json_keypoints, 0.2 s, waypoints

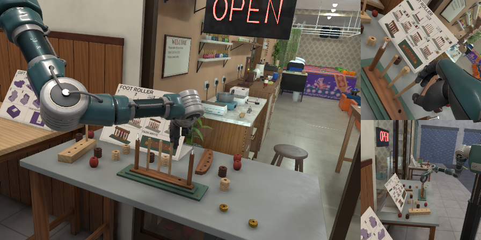R 24 -636 166, 21 -7 -98, 94 -25 22, 22, tips 15 29 124, 24 66 125, 6 65 125, -10 40 66, -21 39 59. Base. Camera -784 -303 504, 88 -38 -28, -37 -93 9
{"arm": {"points": [-0.8, -627.2, 283.3, 4.4, -630.5, 161.6, 43.7, -641.0, 170.8], "thumb": [15.0, 28.7, 124.2], "index": [23.8, 65.7, 125.3], "middle": [6.5, 65.1, 125.2], "ring": [-10.1, 40.1, 65.7], "little": [-21.0, 38.9, 59.2]}, "base": [0.0, 0.0, 0.000]}

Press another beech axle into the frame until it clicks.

{"arm": {"points": [-1.4, -626.9, 271.9, 3.3, -629.8, 150.3, 42.1, -640.2, 159.0], "thumb": [15.1, 28.0, 124.3], "index": [23.7, 65.1, 125.4], "middle": [6.4, 64.6, 125.1], "ring": [-10.2, 40.2, 65.4], "little": [-21.0, 38.8, 58.4]}, "base": [0.0, -0.2, 0.000]}
